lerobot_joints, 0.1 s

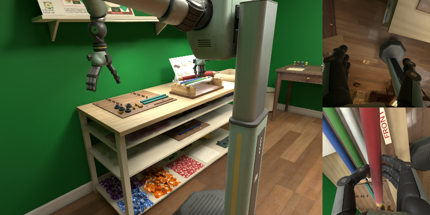R joints 56 81 -68 95 -71 -11 -55, 465 -546 167, 14 -6 -99, -90 40 -15, 25, tips 0 -23 144, 23 20 146, 0 20 146, -23 20 146. L joints 130 66 -133 121 -78 10 -130, 428 368 293, 0 0 -100, 0 -100 0, 126, tips 0 76 145, 23 -74 147, 0 -74 147, -23 -74 147. Torso joints 854. Base. Camera -371 925 503, 61 -72 -34, -78 -63 -5
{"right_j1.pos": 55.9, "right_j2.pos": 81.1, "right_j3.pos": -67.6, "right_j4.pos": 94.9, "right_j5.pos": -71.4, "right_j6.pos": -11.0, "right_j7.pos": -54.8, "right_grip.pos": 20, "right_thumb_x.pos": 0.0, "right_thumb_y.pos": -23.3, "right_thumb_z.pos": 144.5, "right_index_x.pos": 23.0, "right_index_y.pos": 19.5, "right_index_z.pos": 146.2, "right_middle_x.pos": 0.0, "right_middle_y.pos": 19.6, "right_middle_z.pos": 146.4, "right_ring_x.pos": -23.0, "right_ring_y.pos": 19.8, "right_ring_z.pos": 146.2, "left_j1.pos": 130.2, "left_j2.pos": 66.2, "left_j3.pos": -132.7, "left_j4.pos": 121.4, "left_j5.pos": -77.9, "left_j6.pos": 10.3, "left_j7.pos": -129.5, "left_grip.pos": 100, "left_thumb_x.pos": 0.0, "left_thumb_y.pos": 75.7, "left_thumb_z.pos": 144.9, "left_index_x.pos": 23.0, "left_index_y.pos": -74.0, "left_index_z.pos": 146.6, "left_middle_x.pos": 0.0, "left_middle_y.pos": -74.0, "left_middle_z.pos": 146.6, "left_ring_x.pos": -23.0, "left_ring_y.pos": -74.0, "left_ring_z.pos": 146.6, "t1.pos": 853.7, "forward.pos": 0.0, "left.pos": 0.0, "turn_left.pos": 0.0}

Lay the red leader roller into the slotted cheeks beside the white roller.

{"right_j1.pos": 54.2, "right_j2.pos": 84.5, "right_j3.pos": -68.1, "right_j4.pos": 95.8, "right_j5.pos": -66.4, "right_j6.pos": -10.4, "right_j7.pos": -60.6, "right_grip.pos": 8, "right_thumb_x.pos": 0.0, "right_thumb_y.pos": -3.3, "right_thumb_z.pos": 136.5, "right_index_x.pos": 23.0, "right_index_y.pos": 8.5, "right_index_z.pos": 142.2, "right_middle_x.pos": 0.0, "right_middle_y.pos": 8.6, "right_middle_z.pos": 142.4, "right_ring_x.pos": -23.0, "right_ring_y.pos": 9.7, "right_ring_z.pos": 143.2, "left_j1.pos": 130.3, "left_j2.pos": 66.4, "left_j3.pos": -132.7, "left_j4.pos": 121.6, "left_j5.pos": -78.0, "left_j6.pos": 10.2, "left_j7.pos": -129.5, "left_grip.pos": 100, "left_thumb_x.pos": 0.0, "left_thumb_y.pos": 75.7, "left_thumb_z.pos": 144.9, "left_index_x.pos": 23.0, "left_index_y.pos": -74.0, "left_index_z.pos": 146.6, "left_middle_x.pos": 0.0, "left_middle_y.pos": -74.0, "left_middle_z.pos": 146.6, "left_ring_x.pos": -23.0, "left_ring_y.pos": -74.0, "left_ring_z.pos": 146.6, "t1.pos": 853.8, "forward.pos": 0.0, "left.pos": 0.0, "turn_left.pos": 0.0}
